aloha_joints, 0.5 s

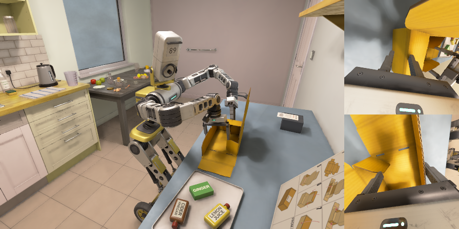R joints 107 38 -97 112 -87 86 -14, 427 -123 914, 20 -2 -98, -98 4 -20, 106. L joints 118 46 -115 106 120 -47 44, 471 92 939, 20 -55 -81, -14 -84 53, 40. Torso joints 299. Base. Camera 584 -982 1434, -40 82 -42, 90 43 -2
[2.056, 0.807, -2.010, 1.850, 2.086, -0.822, 0.767, 0.36, 1.871, 0.665, -1.698, 1.962, -1.523, 1.498, -0.245, 0.96, 0.299, 0.000, 0.000, 0.000]

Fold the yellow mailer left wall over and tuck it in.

[2.109, 0.667, -2.052, 1.862, 1.986, -0.807, 0.968, 0.42, 1.853, 0.654, -1.699, 1.927, -1.494, 1.496, -0.268, 0.91, 0.298, 0.000, 0.000, 0.000]
